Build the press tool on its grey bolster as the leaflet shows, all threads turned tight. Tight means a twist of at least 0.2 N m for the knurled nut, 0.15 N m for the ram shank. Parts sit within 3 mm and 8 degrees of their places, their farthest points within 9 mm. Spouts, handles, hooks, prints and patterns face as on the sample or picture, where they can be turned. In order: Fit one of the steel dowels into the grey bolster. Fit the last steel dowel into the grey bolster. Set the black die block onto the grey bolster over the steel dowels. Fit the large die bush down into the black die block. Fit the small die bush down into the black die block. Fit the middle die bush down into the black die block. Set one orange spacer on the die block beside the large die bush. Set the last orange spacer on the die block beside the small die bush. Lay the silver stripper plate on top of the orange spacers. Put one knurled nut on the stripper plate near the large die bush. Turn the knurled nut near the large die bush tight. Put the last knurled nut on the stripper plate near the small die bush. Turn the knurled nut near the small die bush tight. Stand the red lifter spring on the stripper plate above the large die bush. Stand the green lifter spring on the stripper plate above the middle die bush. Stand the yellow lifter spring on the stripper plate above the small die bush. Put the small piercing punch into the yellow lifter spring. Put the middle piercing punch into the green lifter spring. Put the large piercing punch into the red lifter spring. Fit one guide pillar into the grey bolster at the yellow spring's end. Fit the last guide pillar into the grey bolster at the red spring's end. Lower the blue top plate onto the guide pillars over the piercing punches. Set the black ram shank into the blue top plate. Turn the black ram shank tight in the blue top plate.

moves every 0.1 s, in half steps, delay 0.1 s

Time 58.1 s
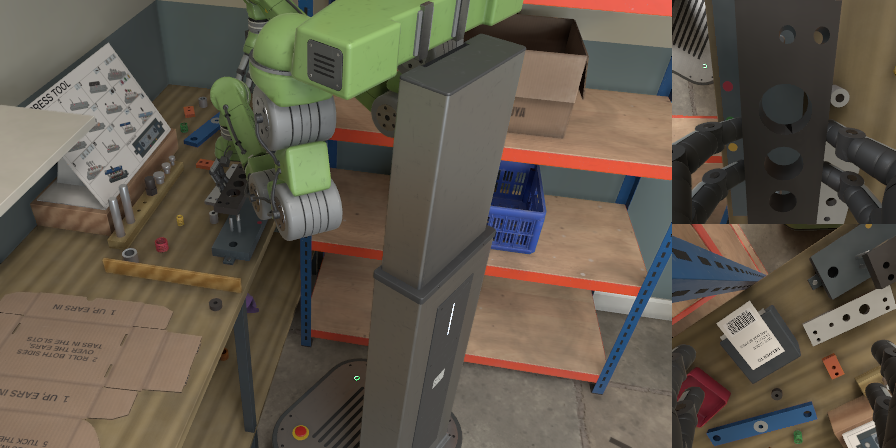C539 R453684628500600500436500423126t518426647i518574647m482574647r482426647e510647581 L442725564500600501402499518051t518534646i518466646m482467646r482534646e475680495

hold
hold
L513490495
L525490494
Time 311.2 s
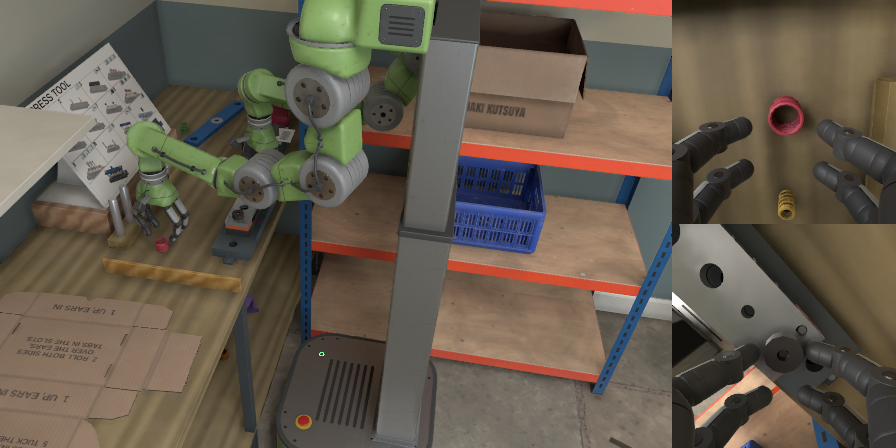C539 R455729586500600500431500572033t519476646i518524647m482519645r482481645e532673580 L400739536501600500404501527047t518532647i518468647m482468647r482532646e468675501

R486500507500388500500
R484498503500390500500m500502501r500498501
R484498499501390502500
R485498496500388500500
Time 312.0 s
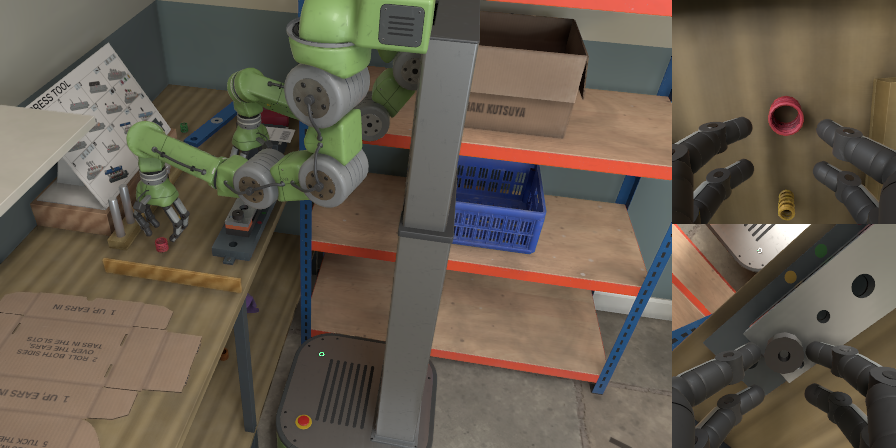C539 R448729586500600500441500419033t519476646i518524647m482524647r482476647e524682581 L400739536501600500404501527047t518532647i518468647m482468647r482532646e468675501

R496498482500390500500
R500500482500390500500
R503500483500390500500
R505498482500388500500
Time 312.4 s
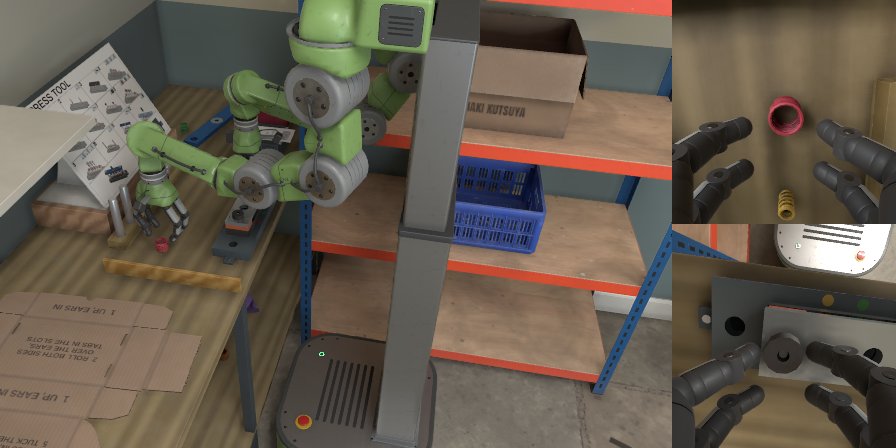C539 R447730583500600500508500400033t519476646i518524647m482524647r482476647e522684581 L400739536501600500404501527047t518532647i518468647m482468647r482532646e468675501

R509498482500390500500
R513500485500390500500
R514500488500390500500
R516498492500390500500
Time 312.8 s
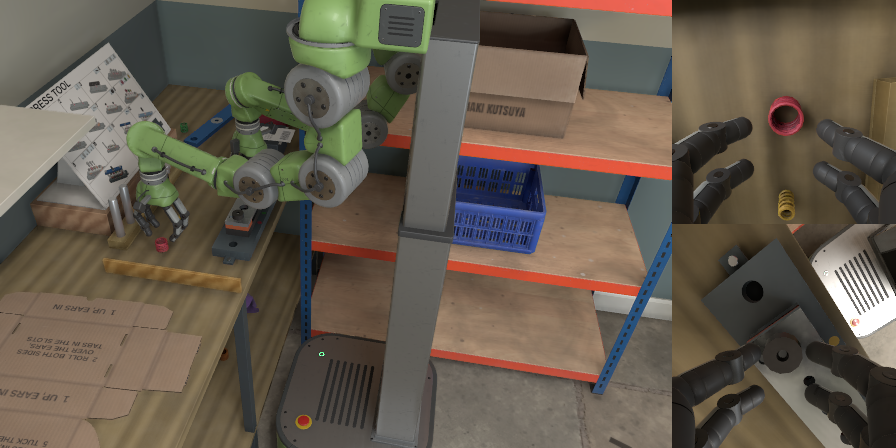C539 R449729579500600500578500438033t519476646i518524647m482524647r482476647e523687581 L400739536501600500404501527047t518532647i518468647m482468647r482532646e468675501

R517498494500390500500
R519500497500390500500e516502501
R521500501500390500500e518498500
R517500503500396500500e513502500
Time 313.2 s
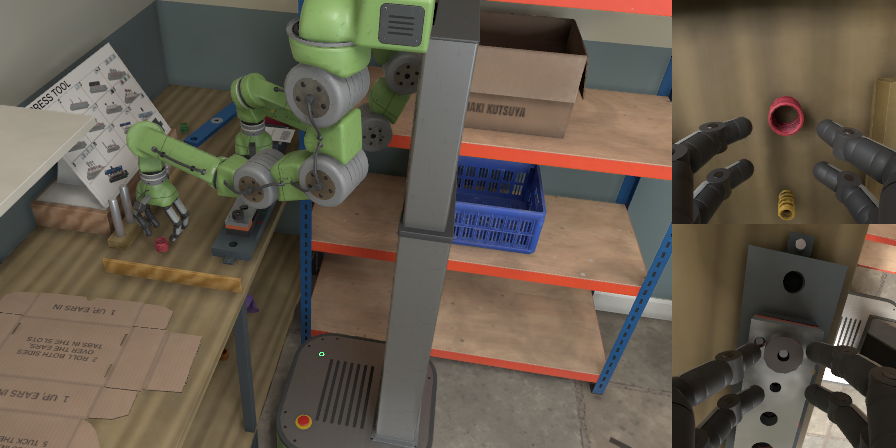C539 R452729579500600500599500515033t519476646i518524647m482524647r482476647e526689582 L400739536501600500404501527047t518532647i518468647m482468647r482532646e468675501

R512500501500434500500
R505498502500476500500
hold
hold
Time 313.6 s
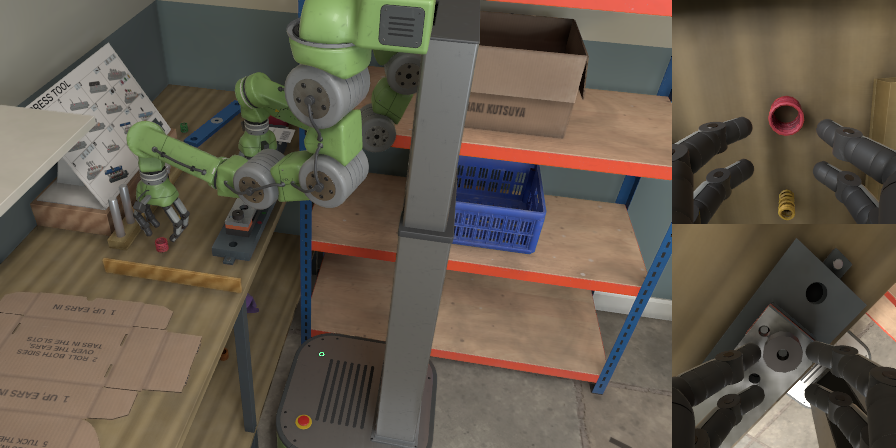C539 R454729579500600500585500552033t519476646i518524647m482524647r482476647e528689582 L400739536501600500404501527047t518532647i518468647m482468647r482532646e468676501

R501500497500506500500t500502500i500496500m500497500r500503500
R501500497500514500500t500508500i500491500m500492500r500508500
R498500496500524500500t500512500i500488500m500489500r500511500
R496498497500534500500t500505498i500491497m500492497r500508497
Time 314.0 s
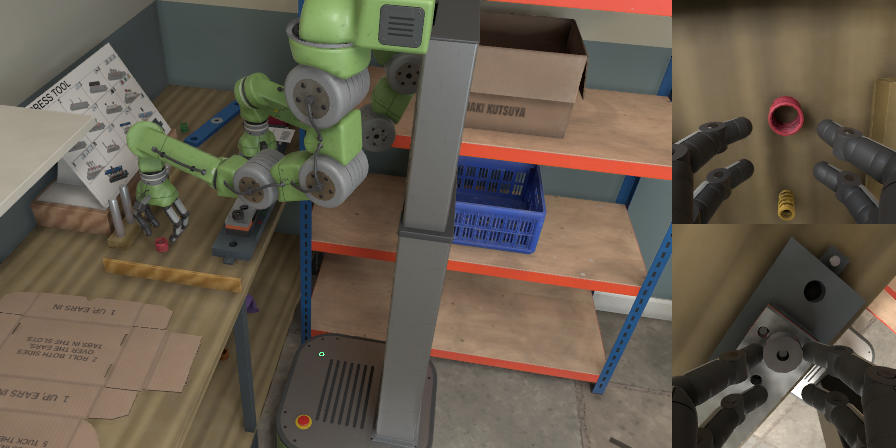C539 R454729579500600500590500543025t519480647i518521648m482518647r482482647e528689582 L400739536501600500404501527047t518532647i518468647m482468647r482532646e468676501

R492500497500564500500t500513494i500478490m500482492r500518492
R487500497500594500500t500522489i500466482m500474485r500526485
R484498499500608500500t500524488i500466481m500476486r500524486
R484498503500610500500t500526488i500464481m500480489r500520489
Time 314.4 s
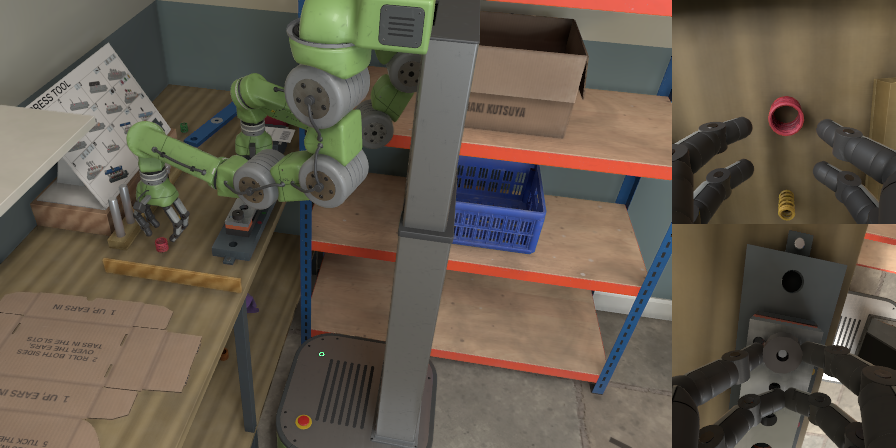C539 R451730578500600500599500484022t518481646i518518646m482505641r482495641e526686582 L400739536501600500404501527047t518532647i518468647m482468647r482532646e468676501

R486498507500610500500
R487496511501612502500
R490496512501610502500e490490498
R494498514500610500500
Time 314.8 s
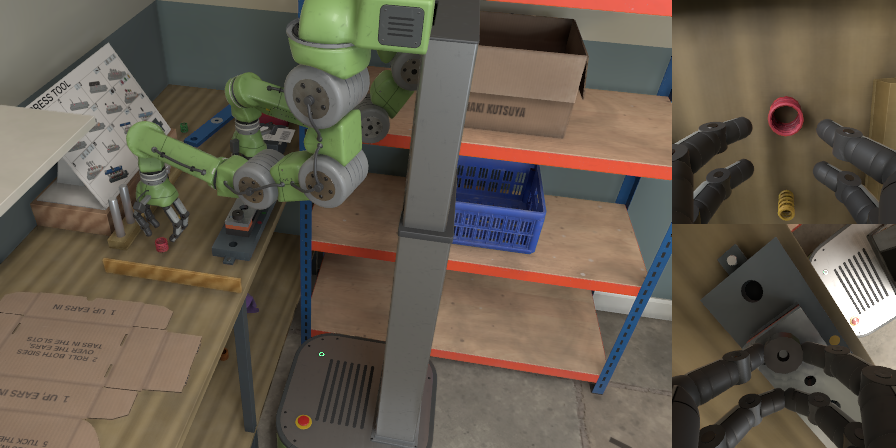C539 R448730580500600500564500423021t518481646i518519647m482505641r482495641e524683581 L400739536501600500404501527047t518532647i518468647m482468647r482532646e468676501

R496498515500610500500
R499498516500612500500
R503498516500610500500
R508498516502610499500
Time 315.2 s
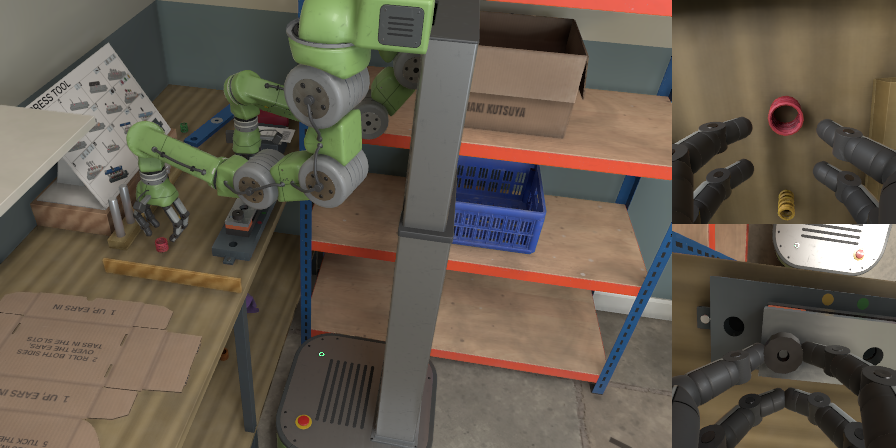C539 R447730584500600499487499401021t518481646i518519647m482505641r482495641e523680581 L400739536501600500404501527047t518532647i518468647m482468647r482532646e468676501

R510498515502610499500
R513496514500612500500
R516498510500612500500
R517498507500610500500
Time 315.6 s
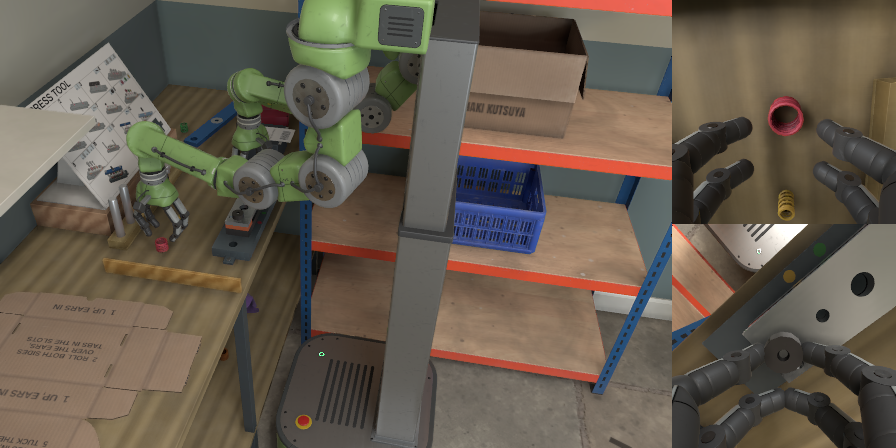C539 R449730587500600500413500450021t518481646i518519647m482505641r482495641e526674580 L400739536501600500404501527047t518532647i518468647m482468647r482532646e468676501

R520498504500610500500
R520498499500610500500
R518498496500610500500
R519498493500610500500
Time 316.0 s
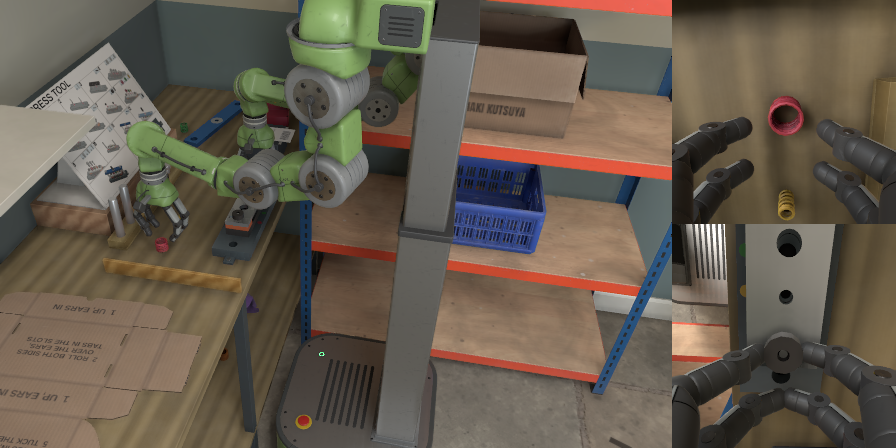C539 R453730587500600500404500529021t518481646i518519647m482505641r482495641e530669580 L400739536501600500404501527047t518532647i518468647m482468647r482532646e468676501

R517498489500610500500
R514498487500610500500
R511498486500612500500
R509498482500612500500
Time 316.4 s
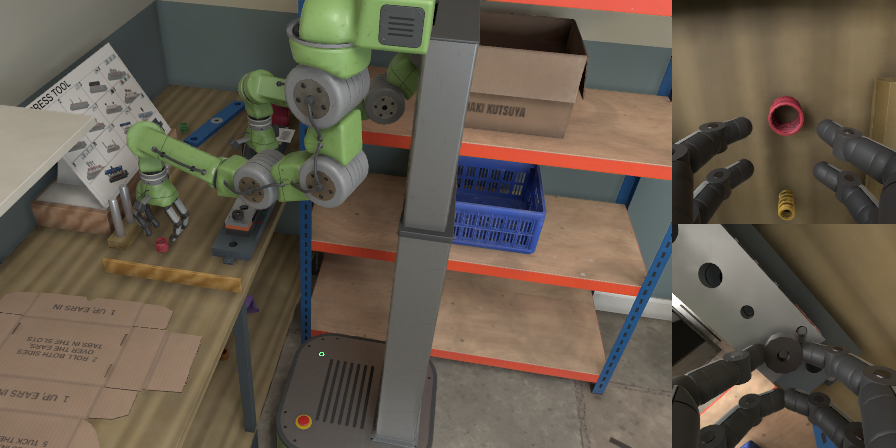C539 R456730586500600500446500584021t518481646i518519647m482505641r482495641e532669580 L400739536501600500404501527047t518532647i518468647m482468647r482532646e468676501

R505498482500612500500
R503498483498604501500
R501498488498566501500
R500498496500526500500
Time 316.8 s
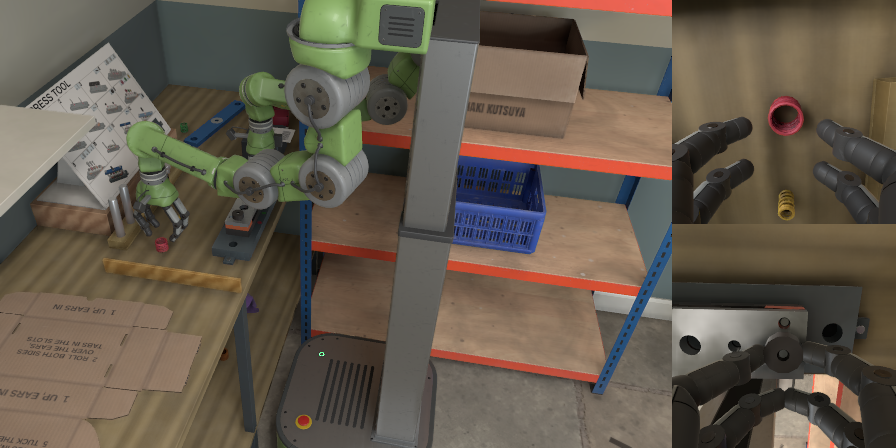C539 R457730582500600500521500598021t517482646i518518647m482505641r482495641e534670581 L400739536501600500404501527047t518532647i518468647m482468647r482532646e468676501

R497498499500506500500
hold
R496498502501504502500
R495498498501518502500
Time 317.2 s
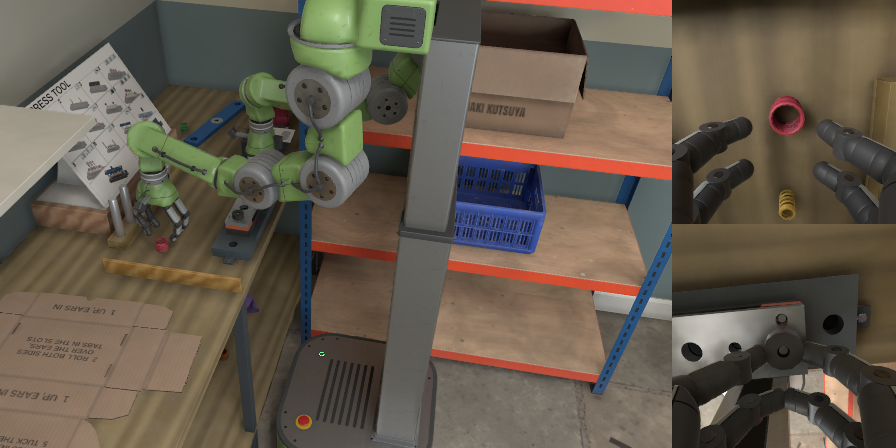C539 R457730582500600500525500597020t517482646i518518647m482505641r482495641e534670581 L400739536501600500404501527047t518532647i518468647m482468647r482532646e468676501

R494498496500534500500
R494498496498542501500
R494498496501540502500i499464481
R495498498501526502500i499464481
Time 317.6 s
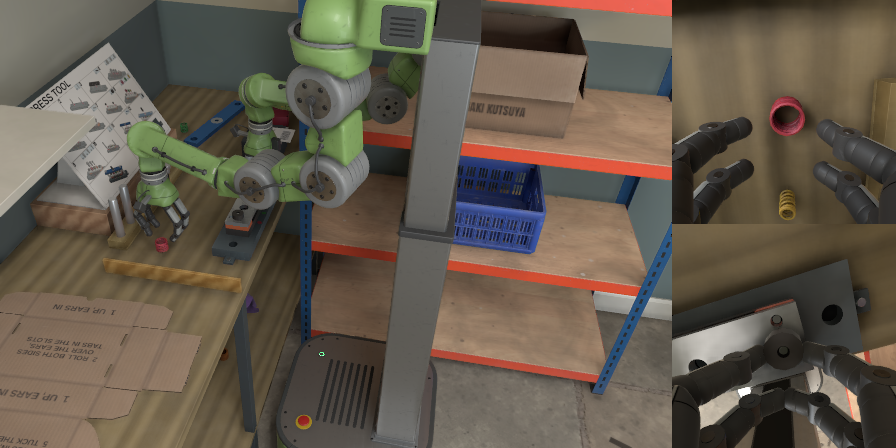C539 R456730581500600500549500587020t518482646i518518647m482505641r482495641e533669581 L400739536501600500404501527047t518532647i518468647m482468647r482532646e468676501

Rt501524489i499464480e493542499
Ri498464480e493542499
Ri498464480e493542499
Ri498464480
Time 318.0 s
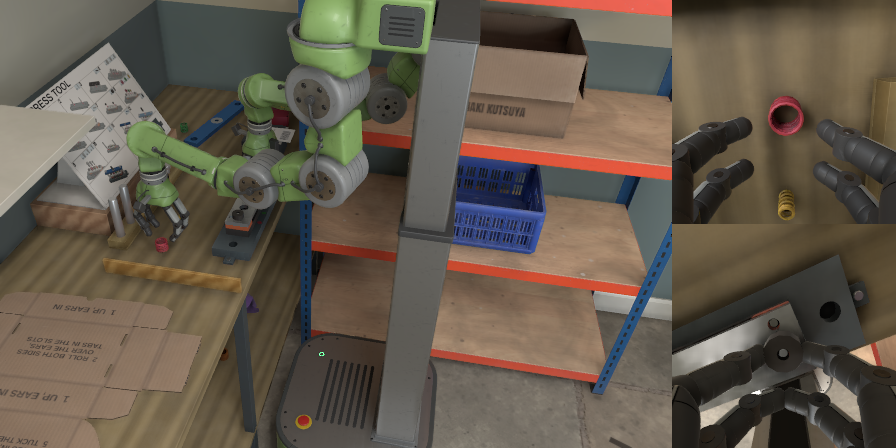C539 R456730580500600500553500585020t518482646i518518647m482505641r482495641e533669582 L400739536501600500404501527047t518532647i518468647m482468647r482532646e468676501

Ri498464480
Rt501505498i499485494
Rt500486500i500508500
Rt500487499i500507499
Rt500488499i500507499
Rt500499500i500506500
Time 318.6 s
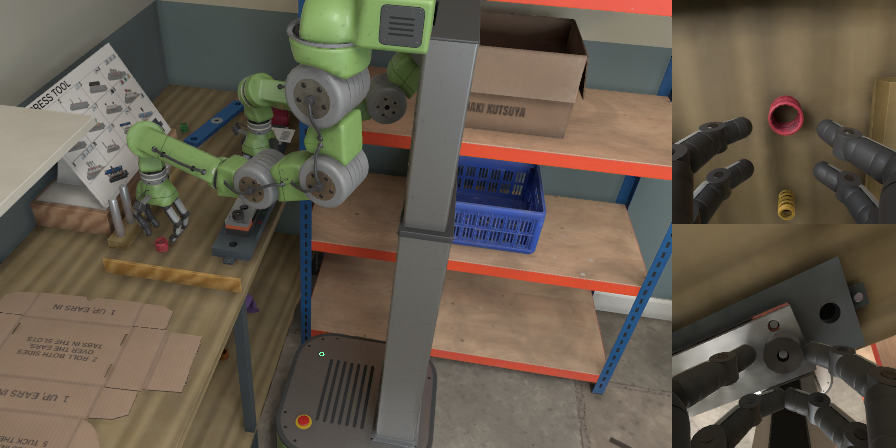C539 R455730581500600500553500585039t518469645i518524646m482505641r482495641e533669582 L400739536501600500404501527047t518532647i518468647m482468647r482532646e468676501

Rt500504501i500503501
Ri500501501
Rt501503501
Ri500499500
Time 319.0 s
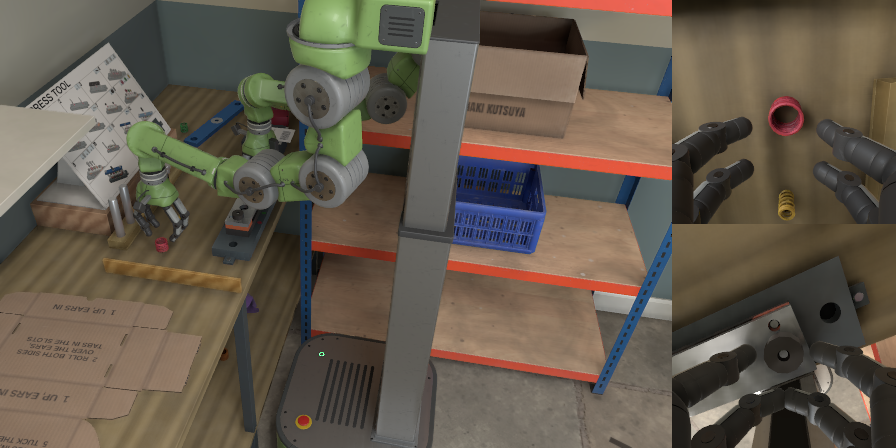C539 R456730581500600500553500585038t518473646i518527647m482505641r482495641e533669582 L400739536501600500404501527047t518532647i518468647m482468647r482532646e468676501

hold
hold
R502488499 Le500490500
R502476499
R502472499
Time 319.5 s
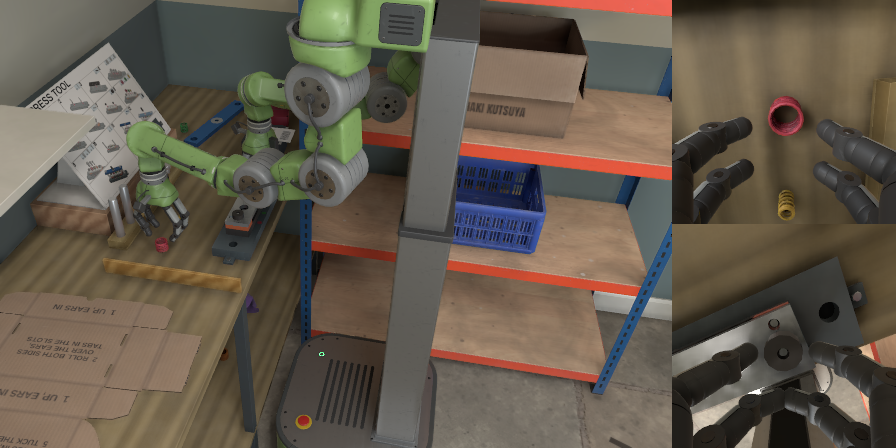C539 R456728581500600500553500585037t519474647i518527647m482505641r482495641e533669582 L400739536501600500404501527047t518532647i518468647m482468647r482532646e468675501

R502476499
R502484499
hold
hold
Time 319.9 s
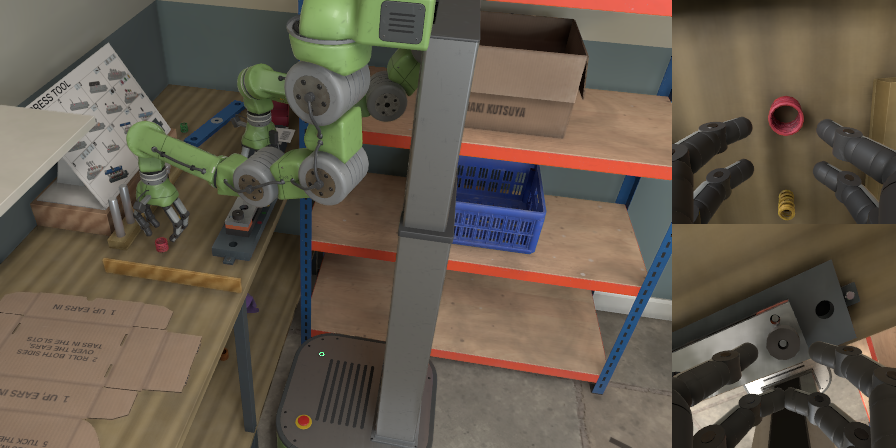C539 R456724581500600500553500585037t519474647i518527647m482505641r482495641e533668582 L400739536501600500404501527047t518532647i518468647m482468647r482532646e468674501

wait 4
R500500500500490500500
R501500502500478500500
R500500504500462500500
R498502505500446500500
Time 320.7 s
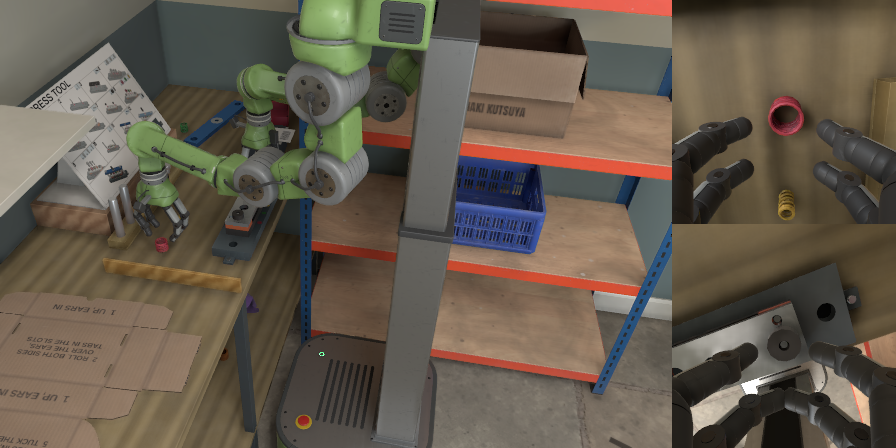C539 R455724581500600500543500590037t519474647i518527647m482505641r482495641e532669581 L400739536501600500404501527047t518532647i518468647m482468647r482532646e468674501

R499502507500438500500
R499502507500434500500
R497502508500432500500
R497502508500432500500
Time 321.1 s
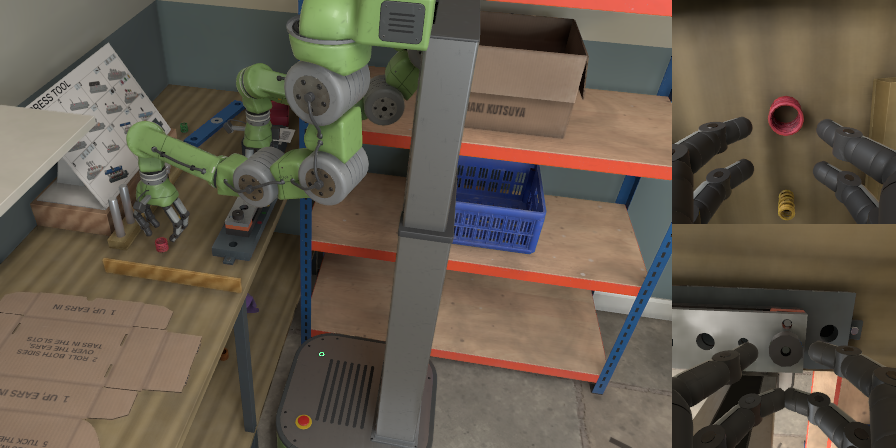C539 R455725583500600500498500600037t519474647i518527647m482505641r482495641e531671581 L400739536501600500404501527047t518532647i518468647m482468647r482532646e468674501

R499502507500430500500
R497502508501430502500
R497502508501432502500
R496502506500432500500
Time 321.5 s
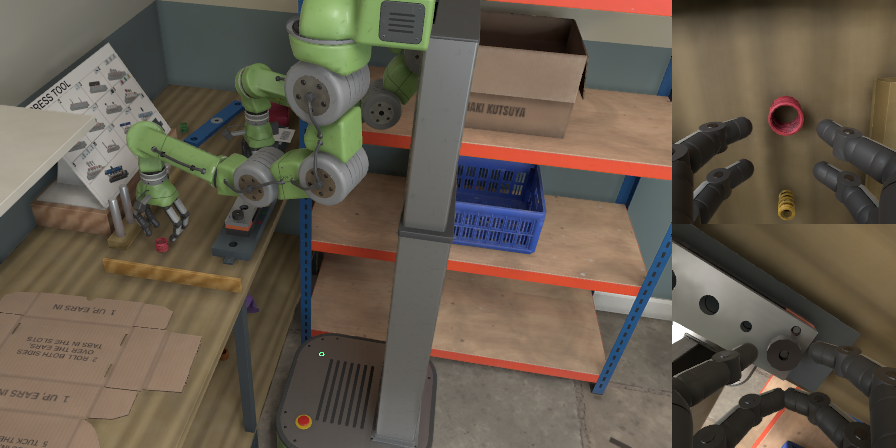C539 R454726585500600500449500586037t519474647i518527647m482505641r482495641e530674581 L400739536501600500404501527047t518532647i518468647m482468647r482532646e468674501

R498502505500432500500
R499502507500432500500
R497502508500432500500
R497502508502434499500
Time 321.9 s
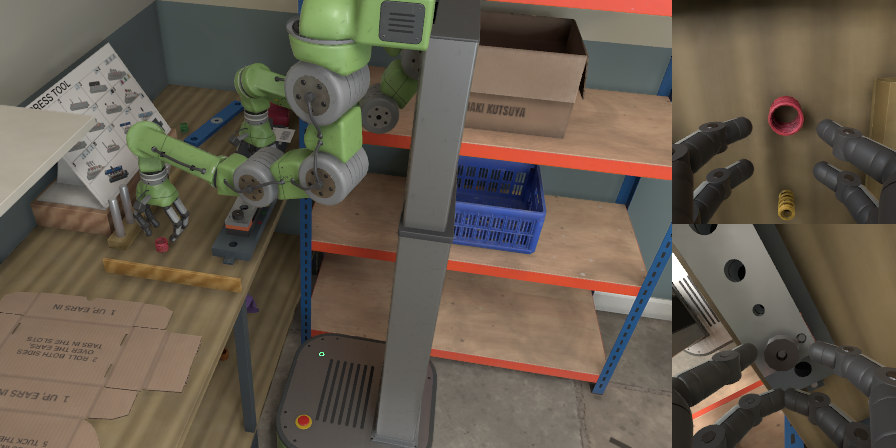C539 R453726586500600500417500556037t519474647i518527647m482505641r482495641e529676580 L400739536501600500404501527047t518532647i518468647m482468647r482532646e468674501

R498502505500444500500
R500504504500456500500
R501512502501474502500
R503518501
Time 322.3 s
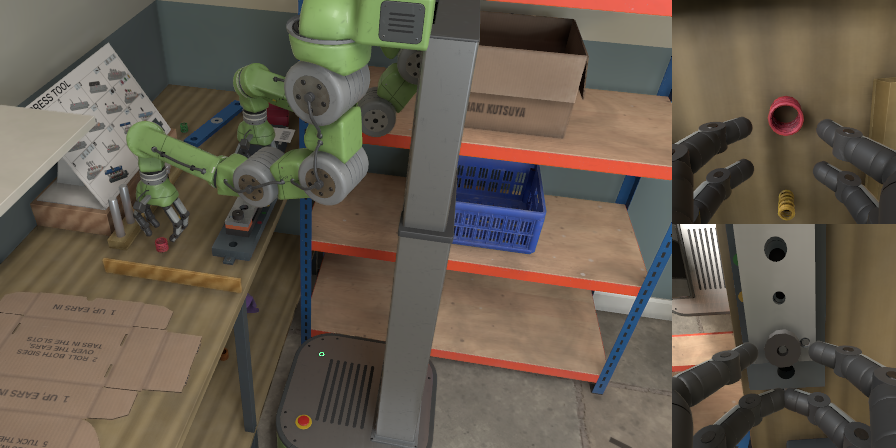C539 R452727587500600500402500518037t519474647i518527647m482505641r482495641e528678580 L400739536501600500404501527047t518532647i518468647m482468647r482532646e468674501

R502514499
R500504500500500500500
R502500499
hold
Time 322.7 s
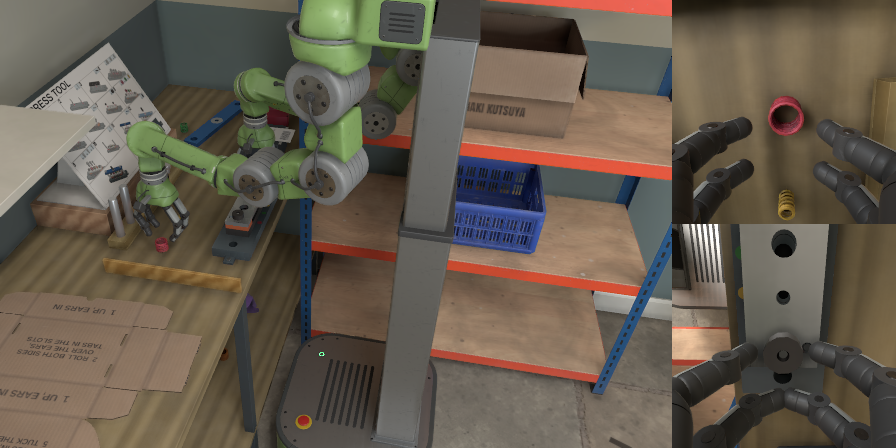C539 R452730588500600500401500513037t519474647i518527647m482505641r482495641e528679580 L400739536501600500404501527047t518532647i518468647m482468647r482532646e468674501

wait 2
Rt500505500i500495500m500505505r500495505
Rm500506505r500494505
Rt500505500i500495500m500505504r500495504
Rt500505500i500495500m500500502r500500502
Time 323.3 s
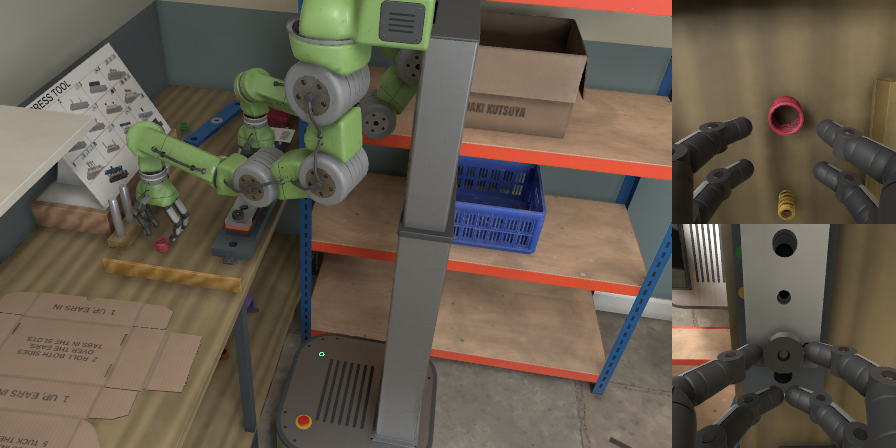C539 R452730588500600500401500513028t519478647i518522647m482510646r482490646e528679580 L400739536501600500404501527047t518532647i518468647m482468647r482532646e468674501

Rt500505500i500495500m500497501r500502501
Rt500499500i500499500m500496500r500504500
Rt500502499i500498499m500499499r500501499
Rt500515494i500479491m500482490r500518490
Rt500529487i500462480m500466477r500534477
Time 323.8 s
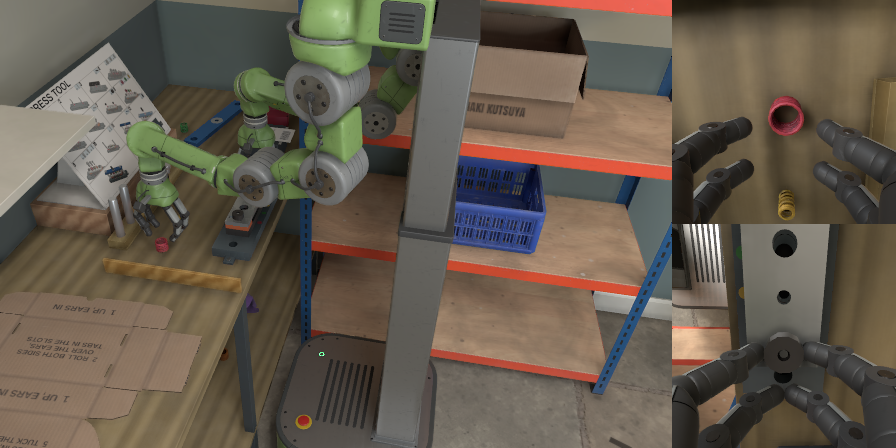C539 R452730588500600500401500513026t519479647i518521647m482507646r482493646e528679580 L400739536501600500404501527047t518532647i518468647m482468647r482532646e468674501

Rt500536480i500452469m500458466r500542466
hold
Rm500460467
R502498499500504500500
R503498501500510500500
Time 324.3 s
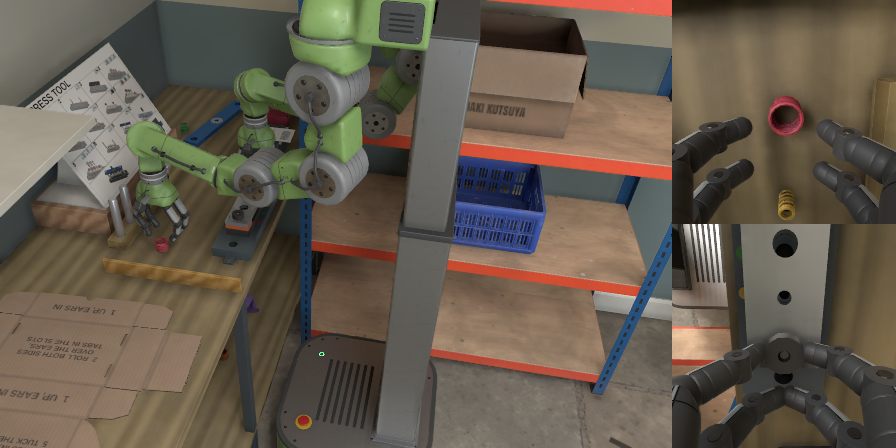C539 R452730587500600500401500514022t519482646i518520646m482505645r482496644e528679580 L400739536501600500404501527047t518532647i518468647m482468647r482532646e468674501

R504498500500518500500
R504498500500526500500
R508498498500538500500
R509496496500554500500
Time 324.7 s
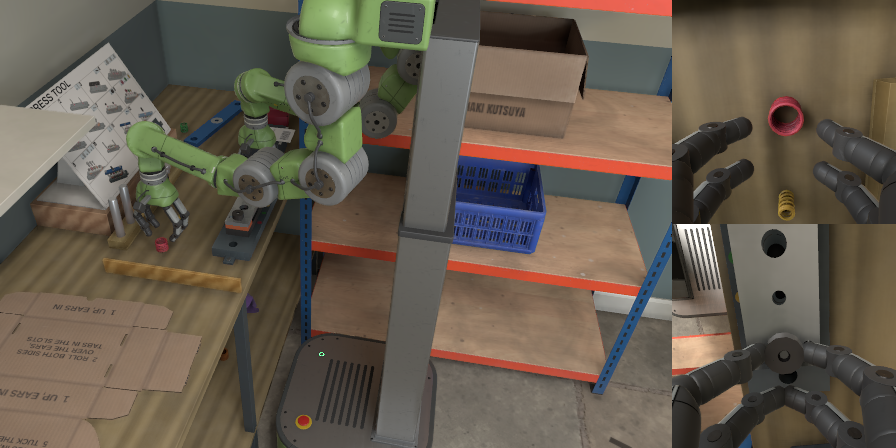C539 R453730587500600500403500526021t519482646i518519646m482505645r482496644e529678580 L400739536501600500404501527047t518532647i518468647m482468647r482532646e468674501

R510498493500566500500
R510498493500570500500e511500499 Le500498500
R508498494501556502500e507504501
R505498496500528500500e504502500
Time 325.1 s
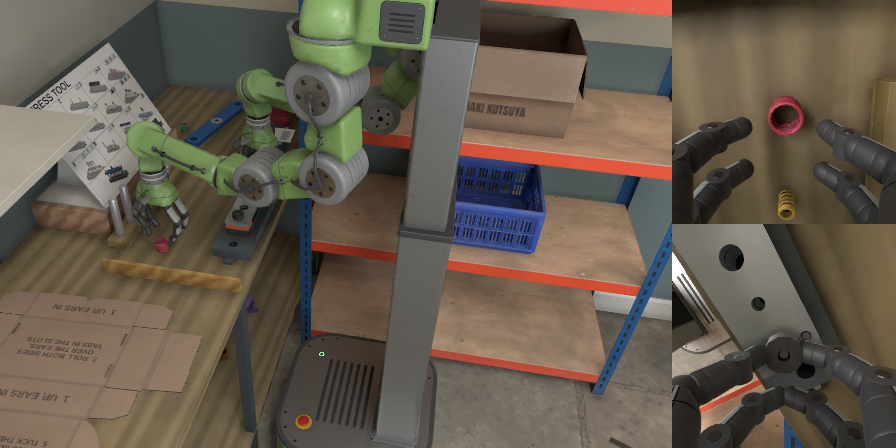C539 R455730586500600500427500569020t517482646i518518646m482505645r482496644e531677580 L400739536501600500404501527047t518532647i518468647m482468647r482532646e468674501

hold
hold
hold
R504498498501520502500
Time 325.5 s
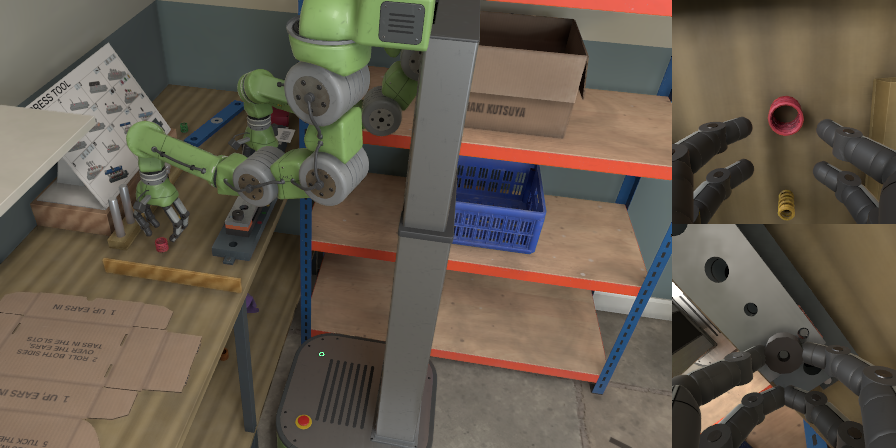C539 R455730586500600500432500573020t517482646i518518646m482505645r482496644e531677580 L400739536501600500404501527047t518532647i518468647m482468647r482532646e468674501

R506498495501538502500e504506500 Le500498500
R506498495500546500500e503506501
R505498493500544500500e503498501
R505498496500528500500e503494501
